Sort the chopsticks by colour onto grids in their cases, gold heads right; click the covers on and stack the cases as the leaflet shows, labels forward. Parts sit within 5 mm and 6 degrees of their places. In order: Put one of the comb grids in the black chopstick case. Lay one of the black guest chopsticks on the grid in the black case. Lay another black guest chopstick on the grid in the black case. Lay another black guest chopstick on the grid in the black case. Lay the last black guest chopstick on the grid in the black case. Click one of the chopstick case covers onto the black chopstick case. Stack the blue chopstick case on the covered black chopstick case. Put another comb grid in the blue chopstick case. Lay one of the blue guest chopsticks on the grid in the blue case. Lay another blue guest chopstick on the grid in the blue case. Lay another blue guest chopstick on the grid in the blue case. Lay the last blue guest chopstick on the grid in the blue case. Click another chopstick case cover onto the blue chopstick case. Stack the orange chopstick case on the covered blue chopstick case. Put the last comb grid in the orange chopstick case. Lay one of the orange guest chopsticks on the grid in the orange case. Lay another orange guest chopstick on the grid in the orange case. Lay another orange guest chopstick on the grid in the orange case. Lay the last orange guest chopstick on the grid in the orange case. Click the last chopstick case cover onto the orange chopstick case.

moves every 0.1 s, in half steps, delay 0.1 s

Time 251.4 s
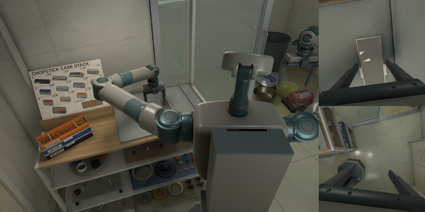C538 R663670496500600500600500491128e716618432 L478728543500600500596500527106e420648482

L498518498
L498526498
L500526498
L500520498
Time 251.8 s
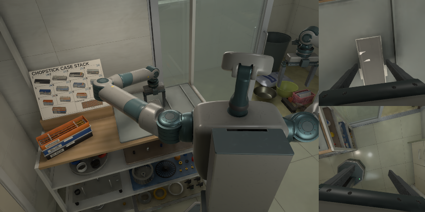C538 R663670496500600500600500491128e716618432 L478732543500600500596500527106e420650482

hold
hold
hold
L500500498500500502460
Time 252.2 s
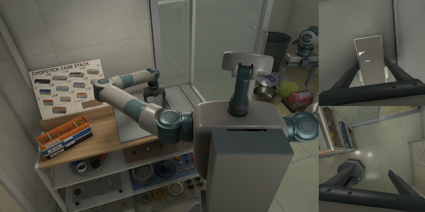C538 R663670496500600500600500491128e716618432 L478733543500600500596500527106e420650482

L500500498500500502460
L500500498500500500460
L498500498502500500490
L498500498502500500490
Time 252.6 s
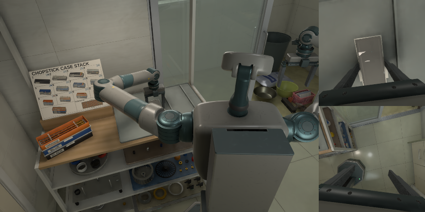C538 R663670496500600500600500491128e716618432 L478734543500600500596500527094e420650482

L498500498500500500490
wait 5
L494492496500502500500
L485482491502504502500
L458450478502512502500
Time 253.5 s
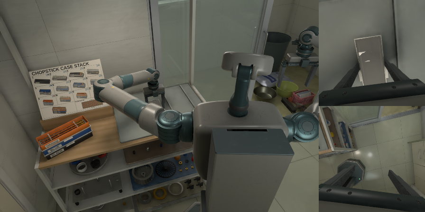C538 R663670496500600500600500491128e716618432 L478733542500600500596500527094e419650481

L429418464502520502500
L394380449500528500500
L369360435500534500500e429460392
L353362428498538502500
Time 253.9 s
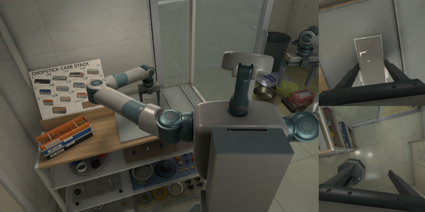C538 R663670496500600500600500491128e716618432 L465720537499600502599501515094e409645468

L348380425498542504500
L346418425498542504500
L346450425498542504500
L344476423498542504500
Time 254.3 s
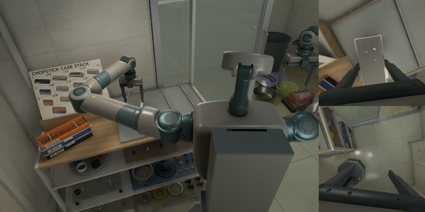C538 R663670496500600500600500491128e716617432 L441701525498600502600502491094e399644447

L344488423500542504500
L344494423500542504500
L346496423500542504500
L346498425500542504500
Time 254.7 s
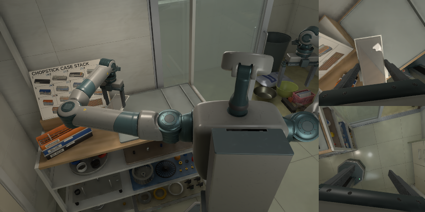C538 R662670496500600500600500491128e716617432 L415699512498600502594503467094e394649428

L346498425498540504500
Re500502504 L346498425498540506500e494526427
Re498494502 L346498425498540506500
L348498425500542506500
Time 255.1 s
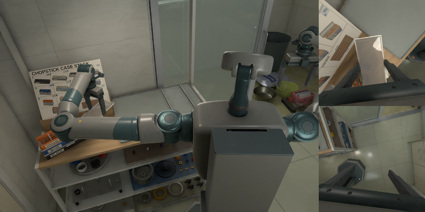C538 R662670496500600500600500491128e716617432 L386699498496600503582504443094e393653414

L352500426500540504500
L365504431500536506500
L386510442498530506500
L419512459498522506500
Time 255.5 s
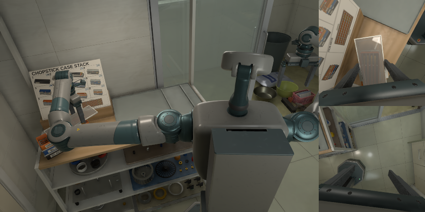C538 R662670496500600500600500491128e716617432 L365700488496600504570505428094e393655407

L450514476500514504500
hold
hold
hold
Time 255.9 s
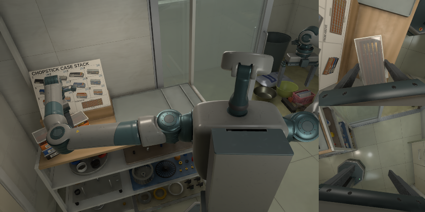C538 R662670496500600500600500491128e716617432 L357702484495600503563506423094e393655405

hold
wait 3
L504496498
hold
hold
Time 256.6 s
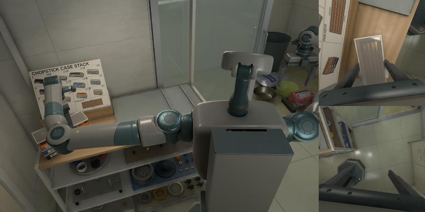C538 R662670496500600500600500491128e716617432 L357703484494600504563506423094e393655405

hold
L502502498e500506506
L502508498
L502514498
L502518498
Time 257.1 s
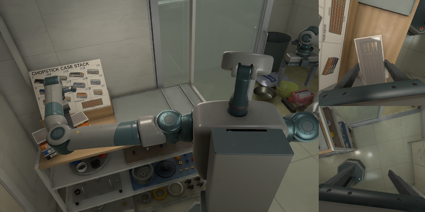C538 R662670496500600500600500491128e716617432 L357704484494600503563506423094e393656405

L504514496
hold
L506500497
L506498498498500498500
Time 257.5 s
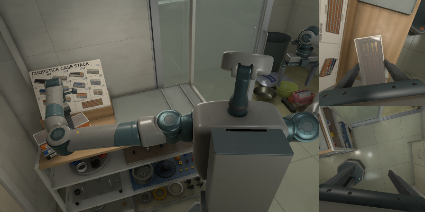C538 R662670496500600500600500491128e716617432 L357706484494600503563506423094e393656405

L506500498496500496500
L506502498493500493500
L504504498493500491500
L504504498
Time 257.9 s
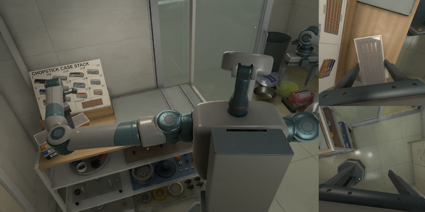C538 R662670496500600500600500491128e716617432 L358707484497600501563503423094e393655407

L502502498498500494500
L502502498
L502500498
hold
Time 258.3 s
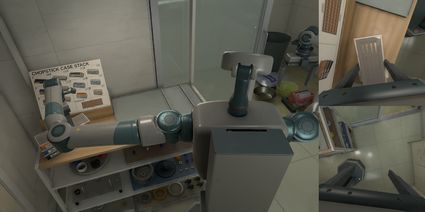C538 R662670496500600500600500491128e716617432 L358708484500600500563500423094e393655408

hold
L500500498
hold
L498506498
L498510498
L498518498
L498524498
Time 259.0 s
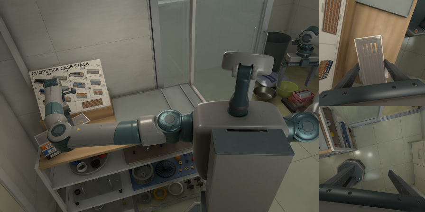C538 R663670496500600500600500491128e716617432 L358708484500600500563500423094e393655408

L498526498
L498526498
hold
hold
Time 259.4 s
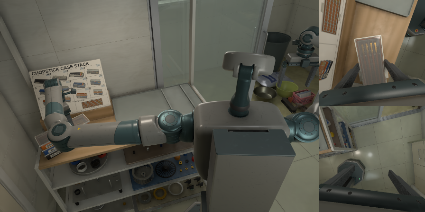C538 R663670496500600500600500491128e716617432 L358708484500600500563500423094e393655408

L498522498
L498516498
L498506498
L498496498
L498494498
L498492498
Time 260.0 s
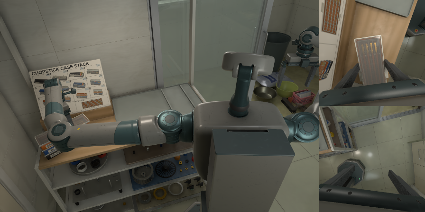C538 R662670496500600500600500491128e716617432 L358708484500600500563499423094e393655408

hold
hold
hold
hold
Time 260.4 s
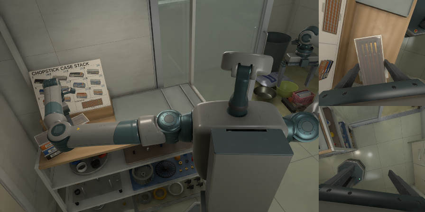C538 R662670496500600500600500491128e716617432 L357707484501600500563499423094e393655408

L502498498
L502502498500500500510
L502502498500500500509
hold
hold
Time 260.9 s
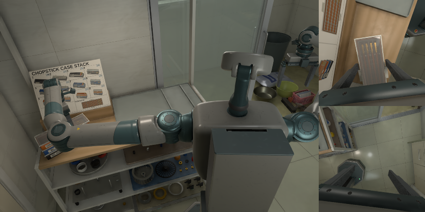C538 R662670496500600500600500491128e716617432 L357708484501600500563499423103e393655408

L500496496
L502490496
L506478495
L523450488
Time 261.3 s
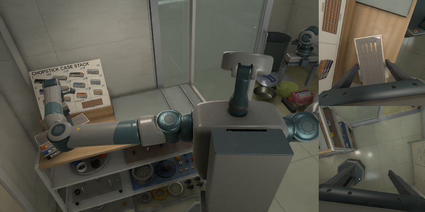C538 R662670496500600500600500491128e716617432 L358707484501600500563499423103e393655408

L544418476
L576388458
Re500500502 L603374442500500500525e502478450
Re500500502 L614386435e503466442
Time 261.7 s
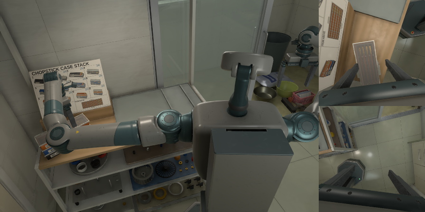C538 R662670496500600500600500491128e716617432 L368691479501600501563500423111e393654403

Re500500502 L610410437e505456440
L582444453e506464454
L555470470e504472472
L529488484
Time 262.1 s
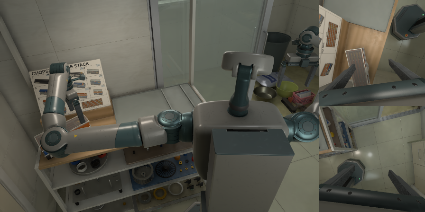C538 R663670496500600500600500491128e716617432 L383680471500600500563500423128e394648394

hold
hold
hold
hold
hold
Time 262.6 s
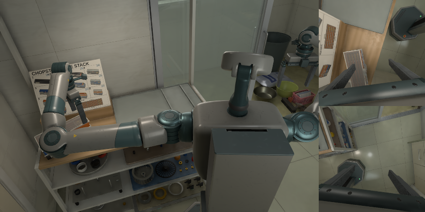C538 R662670496500600500600500491128e716617432 L384680470501600500563499423128e394647393

hold
hold
L500498496
hold
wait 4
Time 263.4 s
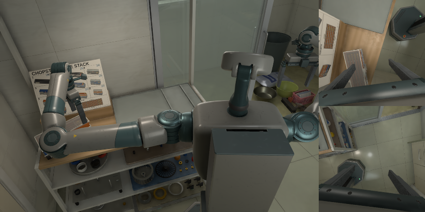C538 R662670496500600500600500491128e716617432 L384680470501600500563499423128e394647393

hold
hold
hold
hold
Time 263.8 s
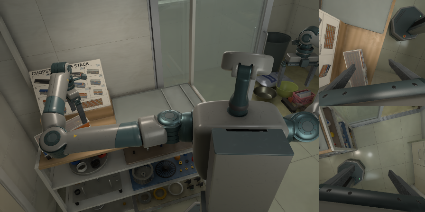C538 R662670496500600500600500491128e716617432 L384680470501600500563499423128e394647393

hold
hold
hold
hold
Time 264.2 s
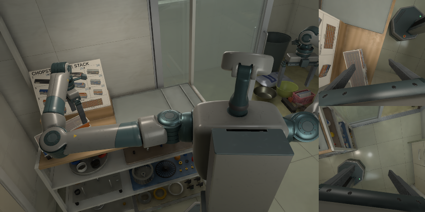C538 R662670496500600500600500491128e716617432 L384680470501600500563499423128e394647393

done
